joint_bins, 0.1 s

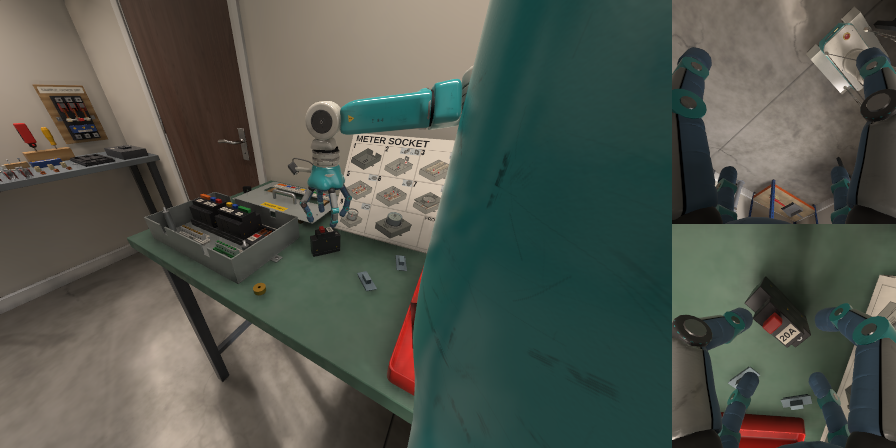R joints 17 70 -26 98 -109 83 -31, 386 -492 110, 0 0 -100, -63 -78 -1, 67, tips 0 -40 123, 39 0 123, 0 40 123, -41 0 123. L joints 96 53 -64 83 -77 106 -37, 494 218 447, 0 0 -100, 0 -100 0, 126, tips 0 73 123, 73 0 123, 0 -73 123, -73 0 123. Torso joints 599. Base. Head -60 30. Camera 121 -78 368, 43 -75 -50, -87 -50 0

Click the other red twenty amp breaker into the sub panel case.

128 125 126 125 125 125 127 135 128 128 128 128 128 128 128 128 128 128 128 128 128 128 128 128 128 128 128 255 128 128 128 128 128 128 128 128 128 128 128 128 128 128 128 128 128 128
